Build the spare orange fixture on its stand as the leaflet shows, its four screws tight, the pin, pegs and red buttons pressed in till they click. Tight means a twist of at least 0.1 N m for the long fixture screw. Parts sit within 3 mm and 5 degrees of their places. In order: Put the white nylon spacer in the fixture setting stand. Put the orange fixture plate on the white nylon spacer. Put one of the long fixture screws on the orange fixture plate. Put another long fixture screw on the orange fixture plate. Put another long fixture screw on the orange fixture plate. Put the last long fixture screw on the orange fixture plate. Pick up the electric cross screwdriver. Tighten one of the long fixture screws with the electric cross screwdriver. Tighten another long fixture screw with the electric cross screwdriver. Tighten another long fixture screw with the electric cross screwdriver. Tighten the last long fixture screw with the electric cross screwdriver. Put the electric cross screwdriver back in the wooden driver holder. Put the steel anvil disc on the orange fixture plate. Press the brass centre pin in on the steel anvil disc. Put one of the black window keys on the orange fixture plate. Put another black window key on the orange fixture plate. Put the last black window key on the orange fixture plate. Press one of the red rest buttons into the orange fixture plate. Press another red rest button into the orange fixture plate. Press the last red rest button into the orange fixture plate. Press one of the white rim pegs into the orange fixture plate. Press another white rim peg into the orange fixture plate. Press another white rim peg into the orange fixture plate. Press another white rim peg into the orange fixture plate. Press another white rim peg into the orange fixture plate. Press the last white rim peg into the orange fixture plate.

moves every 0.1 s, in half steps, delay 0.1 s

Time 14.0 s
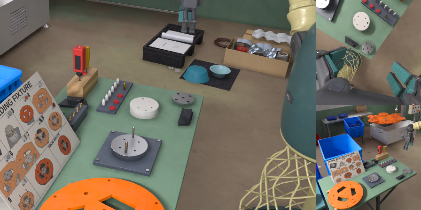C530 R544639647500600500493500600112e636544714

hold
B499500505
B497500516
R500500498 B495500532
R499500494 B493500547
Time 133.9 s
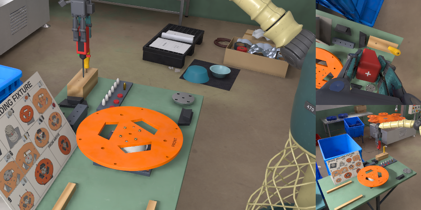C530 R441652636503600498520501598042e555575669

R480516539
R487518525
R493516514
R499512504
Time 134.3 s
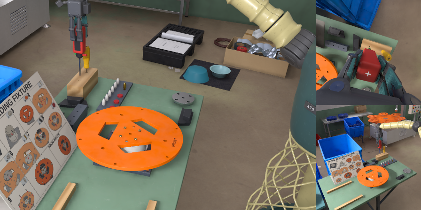C530 R436656645503600498520501598042e552580670

R502508500
hold
R502500498
hold
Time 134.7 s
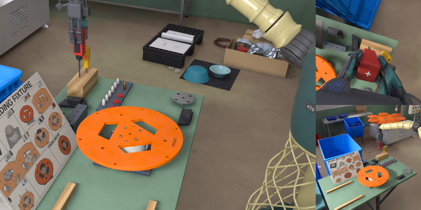C530 R436658645503600499520501598042e551582671

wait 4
R503494497
hold
hold
hold
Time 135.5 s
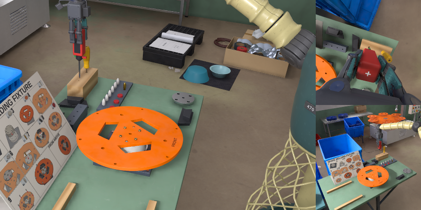C530 R436658645503600499520501598042e551581671

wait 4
R502500500502502500500
R502504500
R504506499502500502500
R504506499
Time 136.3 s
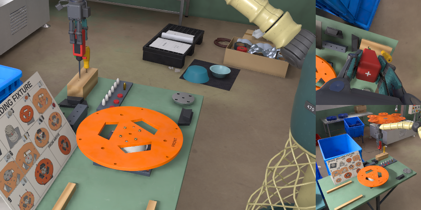C530 R436659645503600499521500598042e551582670

R502506500
R502506498
R502506498
R502506500
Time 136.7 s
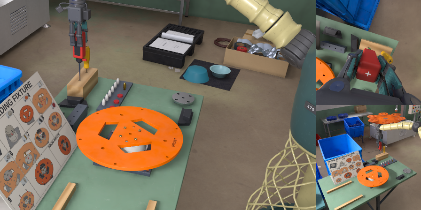C530 R436661645502600500521500598042e551582670

R502504500
R502502500
hold
hold
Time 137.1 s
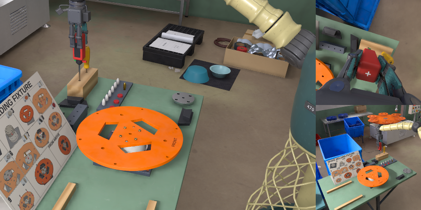C530 R436663645502600500521500598042e551582670

R503496497
hold
R502500498
R502506500
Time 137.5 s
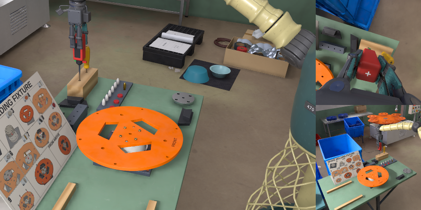C530 R436664645502600500521499598042e551582670

R502518500
R502528500
R502534498
R502536498e493518506
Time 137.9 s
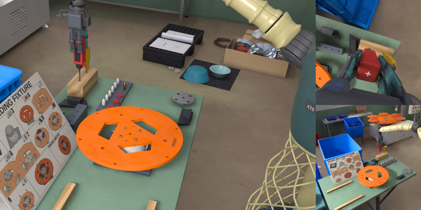C530 R436668645502600500521499598042e550584671

R503530497
R504522499
R504510499
R502500498
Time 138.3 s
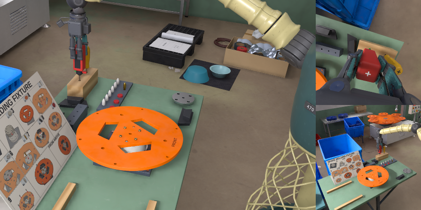C530 R436676645502600500521500598042e549587671

hold
hold
hold
R504498499500500500520
hold
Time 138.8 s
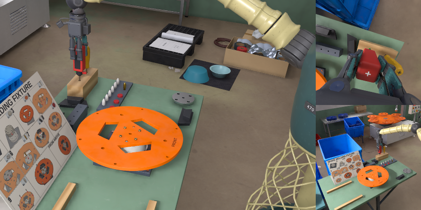C530 R436677645502600500521499598042e549587671

hold
hold
hold
hold
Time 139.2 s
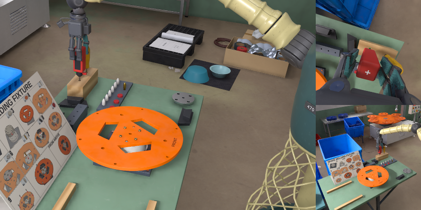C530 R437676645502600500521499598062e549587671

hold
hold
R502482498500500500540
R502464498500500500540
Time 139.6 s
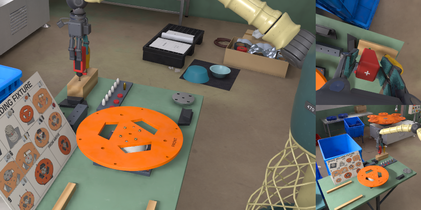C530 R437676645502600500521499598063e549587671

R502442500500500500540
R506430499500500500523
R522442499e524472517
R547470500
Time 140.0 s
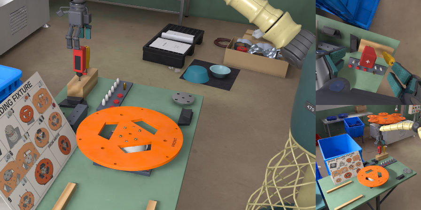C530 R437664645502600500521500598112e551583671

R579504503
R603528502
R615546501500500500500e564472576
R621556500e564480574
